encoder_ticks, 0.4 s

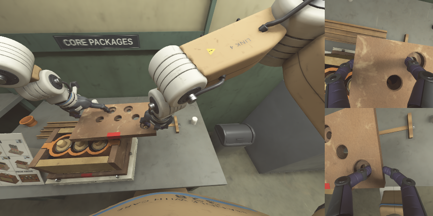R joints 116 -5 -101 111 -69 -3 -51, 351 8 304, 33 17 -93, -17 -96 -23, 19, tips 0 -22 146, 0 14 147. L joints 117 43 -113 118 -71 -6 -95, 440 282 304, 37 0 -93, 18 -98 7, 101, tips 0 62 146, 0 -56 147. Torso joints 580. Base. Camera 100 -5 688, 67 -6 -74, -8 -100 0
3362,1996,900,3309,1266,2015,1465,19,0,-22,146,0,14,147,3383,2533,763,3395,1242,1979,967,101,0,62,146,0,-56,147,580,0,0,2048

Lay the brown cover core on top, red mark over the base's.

3365,1995,902,3308,1261,2021,1468,5,0,7,132,0,-26,120,3387,2532,765,3395,1238,1984,966,86,0,26,145,0,-6,139,580,-34,87,2043
